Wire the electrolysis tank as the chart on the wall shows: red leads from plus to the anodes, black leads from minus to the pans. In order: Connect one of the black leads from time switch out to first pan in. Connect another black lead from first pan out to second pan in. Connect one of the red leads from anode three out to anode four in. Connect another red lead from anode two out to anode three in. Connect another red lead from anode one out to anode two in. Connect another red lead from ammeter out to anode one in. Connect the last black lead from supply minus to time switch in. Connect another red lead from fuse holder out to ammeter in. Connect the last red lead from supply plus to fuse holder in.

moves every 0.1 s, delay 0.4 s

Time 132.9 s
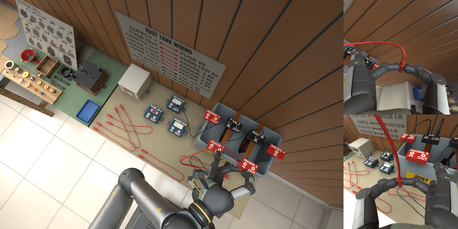C574 R539733254507545589600497494005t500486628i523578645m500509630r477578645e600706140 L551645253575519563550421465006t500514628i523412641m500490632r477422645e462701240

R545483511500495500500t500511494m500481486e512485492 Lt500495497m500509494r500501500
R546484511501496500500e514480495
R546486511501496499500
R547487512501496499500 Lm500509495r500499500
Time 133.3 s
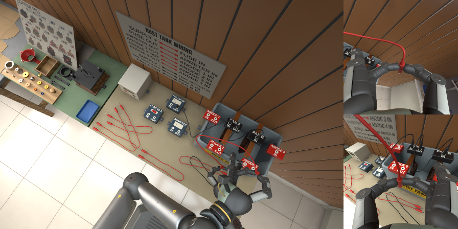C574 R559725258502545589600498499005t500486628i523578645m500509630r477578645e602708130 L562654251575521563556429457006t500514627i523412641m500491631r477422645e465704238

R549488512501496500500
R547492512500495500500
R547494512500496500500 Lt500495499m500511494
R547496512501496500500e505486509
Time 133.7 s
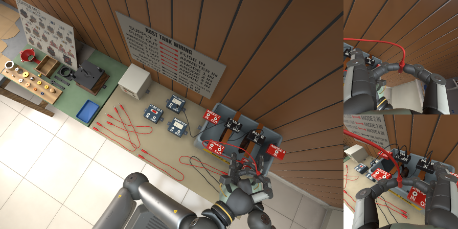C574 R579719264497544590600497505005t500486628i523578645m500509630r477578645e608700127 L562654252575521563556429457006t500514627i523412641m500490631r477423645e465704238

R548499511501496499500
R549502511501496499500
R546507511501496500500
R534510509501497500500
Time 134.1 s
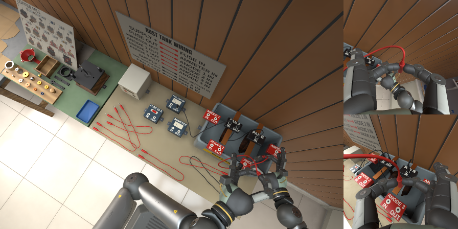C574 R600717269490543590599498512005t500486628i523578645m500509630r477578645e610694129 L562654252575521563556429457006t500514628i523412641m500491631r477422645e465704238

R521511505501498499500
R509506502
R502500500
hold
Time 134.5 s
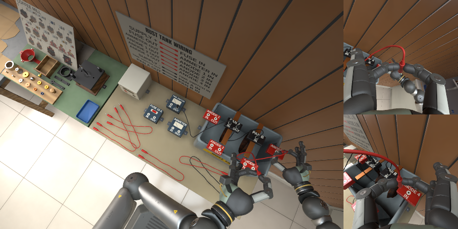C574 R619720274485542589598498518005t500486628i523578645m500509630r477578645e610691136 L562654252575521563556429457006t500514629i523412641m500491632r477422645e465704238

L498499498
hold
hold
R498499500 L497499500
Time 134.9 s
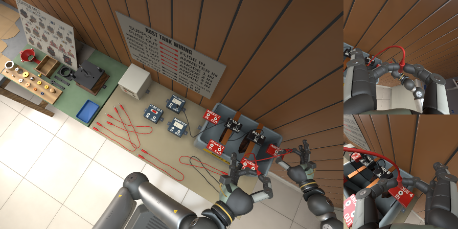C574 R622722275484542589598497519005t500486628i523578645m500509630r477578645e610691138 L562654251575521563556429457006t500514629i523412641m500491632r477422645e465704238

R497499500 L496499500
L496499500
R497498500
hold
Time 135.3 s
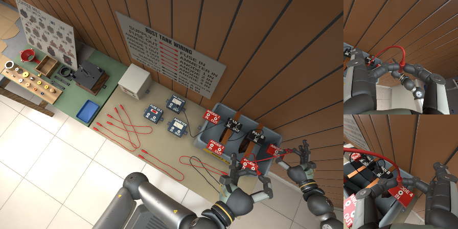C574 R622722275484542589598497519005t500486628i523578645m500509630r477578645e610691138 L562654252575521563556429457006t500514629i523412641m500491632r477422645e464704238

hold
R499513499501500500500
R498525498503500500500t500516490m500474478
R498524498t500517489m500473476
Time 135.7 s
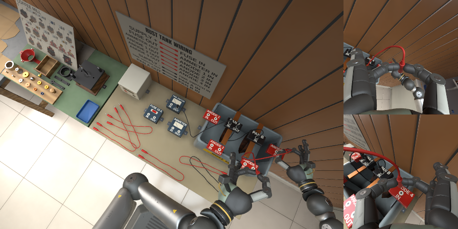C574 R622722275484542589598497519005t500486628i523578645m500509630r477578645e609691138 L561654252575521563556429457006t500514629i523412641m500491632r477422645e464704238

R499512499t500518489m500472476
R498504499
hold
Rm500471475
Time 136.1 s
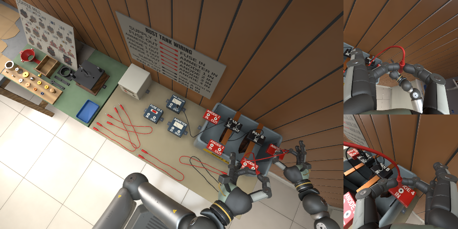C574 R622730275484540590598497519005t500486628i523578645m500509630r477578645e608695137 L562654252575521563556429457006t500514629i523412641m500491632r477422645e464704238

hold
hold
hold
R499500500502500500500
R499502500504500500500
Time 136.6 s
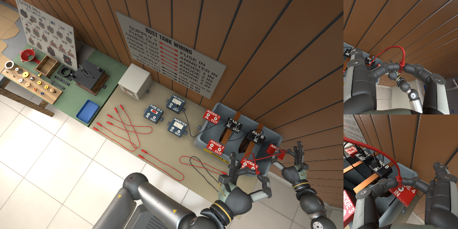C574 R622731274484539591598497518005t500486629i523578645m500509630r477578645e607695137 L562654252575521563556429457006t500514629i523412641m500491632r477422645e464704238

R499505499
R499507499
hold
hold
R498500499
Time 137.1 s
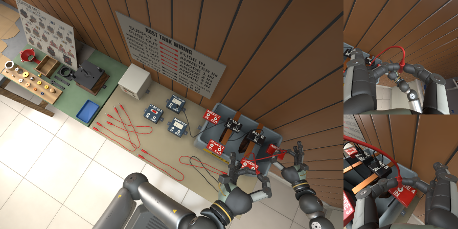C574 R622733275484536592598496518005t500486629i523578645m500509630r477578645e607697137 L562654252575521563556429457006t500514629i523412641m500491632r477422645e464704238

hold
R499500499
R499504499499500499500
R498508499499500498500
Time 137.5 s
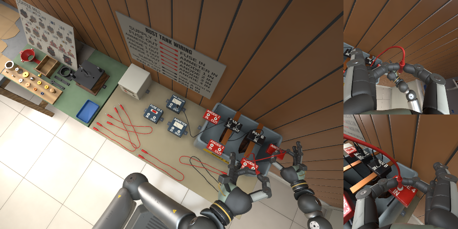C574 R622734275484536592598497518005t500486629i523578645m500509630r477578645e606698137 L561654252575521563556429457006t500514629i523412641m500491632r477422645e464704238

R498511499
R499512498
R499514497
R499515497
